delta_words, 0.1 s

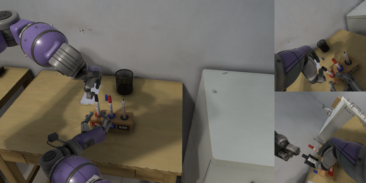R -148 589 588, -2 0 100, 100 5 2, 25, tips 15 27 124, 23 67 125, 6 67 125, -10 40 66. L -152 521 631, 0 100 0, -24 0 -97, 14, tips 17 -26 107, 17 -67 108, 7 -43 74, -10 -40 66. Base. Camera 1428, 0 63 77, 100 0 0

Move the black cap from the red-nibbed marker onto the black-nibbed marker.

R up 1 away 13 open 1t500500501i500501500m499500500r500500500 L right 1 down 16 near 1 tipaway 0 close 1t500500500i500500500m500500499r500500499 B500500500
